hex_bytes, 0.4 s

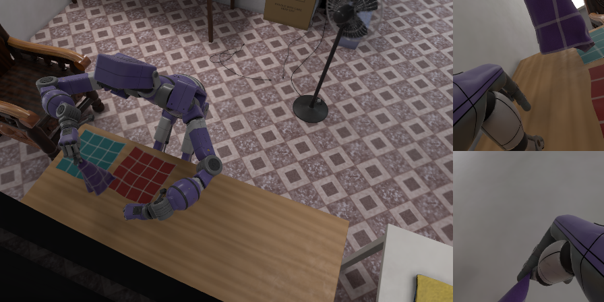R -551 1014 559, 22 61 -76, 18 -79 -58, 0, tips 5 51 121, 20 35 119, 6 47 62, -10 43 56. L -384 1265 445, -27 96 11, 96 28 0, 25, tips 15 -19 124, 15 -75 126, 7 -43 74, -10 -40 66. Base. Camera 2184, 1 86 52, 100 -1 0

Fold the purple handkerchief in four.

8327C47A283899E6B9FFF80080080080080080080080080080080080089287D7A97ED9AD678BCE800800800800800800800800800800800800800800800
